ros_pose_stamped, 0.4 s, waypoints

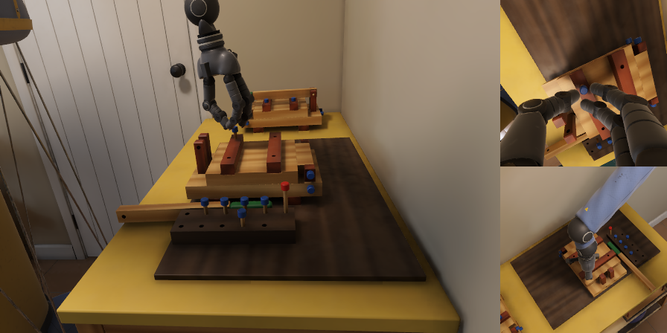R 678 -168 166, 15 -4 -99, 73 -67 13, 9, tips 0 -18 175, 15 20 179, -15 5 174. Base. Camera 605 -980 394, 12 91 -40, 98 -17 -8
pose: {position: {x: 0.6783, y: -0.1676, z: 0.1660}, orientation: {x: 0.913, y: 0.402, z: 0.060, w: 0.046}}
gripper: {position: 0.0085}
thumb: {thumb_x: 0.0000, thumb_y: -0.0183, thumb_z: 0.1755}
index: {index_x: 0.0152, index_y: 0.0205, index_z: 0.1787}
middle: {middle_x: -0.0152, middle_y: 0.0049, middle_z: 0.1738}
base: {forward: 0.0000, left: 0.0000, turn_left: 0.000}

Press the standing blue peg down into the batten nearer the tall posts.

pose: {position: {x: 0.7017, y: -0.1809, z: 0.1709}, orientation: {x: 0.911, y: 0.397, z: -0.042, w: -0.109}}
gripper: {position: 0.0227}
thumb: {thumb_x: 0.0000, thumb_y: -0.0240, thumb_z: 0.1757}
index: {index_x: 0.0152, index_y: 0.0235, index_z: 0.1787}
middle: {middle_x: -0.0152, middle_y: 0.0215, middle_z: 0.1783}
